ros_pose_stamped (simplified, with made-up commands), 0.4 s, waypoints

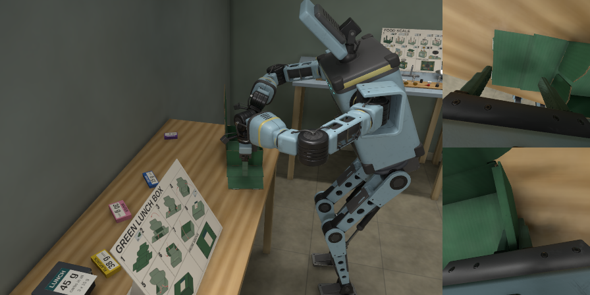R 525 -111 24, 37 1 -93, 3 -100 0, 9. L 517 234 78, 0 -5 -100, -4 -100 5, 90. Base. Camera 550 1523 904, 4 -87 -50, -100 -4 -2
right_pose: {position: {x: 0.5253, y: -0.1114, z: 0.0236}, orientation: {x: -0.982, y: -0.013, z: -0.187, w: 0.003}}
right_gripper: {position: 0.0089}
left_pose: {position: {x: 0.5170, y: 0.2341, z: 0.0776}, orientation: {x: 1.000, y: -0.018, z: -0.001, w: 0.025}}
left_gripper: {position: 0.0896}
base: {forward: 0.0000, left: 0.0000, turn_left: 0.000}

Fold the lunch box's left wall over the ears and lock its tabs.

right_pose: {position: {x: 0.5272, y: -0.1117, z: 0.0139}, orientation: {x: -0.981, y: -0.014, z: -0.192, w: 0.004}}
right_gripper: {position: 0.0001}
left_pose: {position: {x: 0.5179, y: 0.2482, z: 0.0121}, orientation: {x: 1.000, y: 0.009, z: -0.002, w: 0.025}}
base: {forward: -0.0001, left: 0.0002, turn_left: 0.000}
